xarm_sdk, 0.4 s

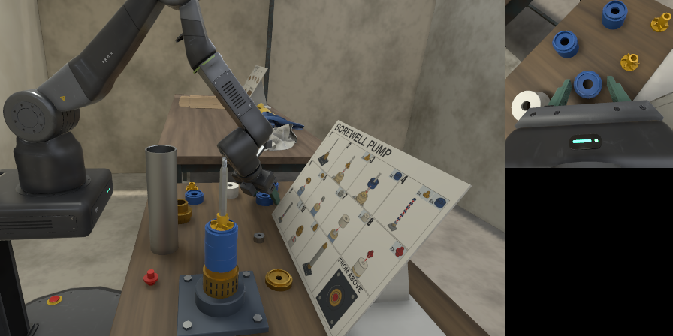R 614 -4 741, 46 45 -77, 69 -72 0, 68. Base. Camera 406 -839 1129, 18 92 -33, 98 -17 6
arm.set_servo_cartesian([613.6, -4.2, 741.4, -179.9, -40.0, 43.6])
arm.set_gripper_position(528)
base.move(0.0, 0.0, 0.0)

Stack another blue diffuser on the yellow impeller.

arm.set_servo_cartesian([612.7, -4.2, 742.9, -179.9, -40.1, 43.6])
arm.set_gripper_position(315)
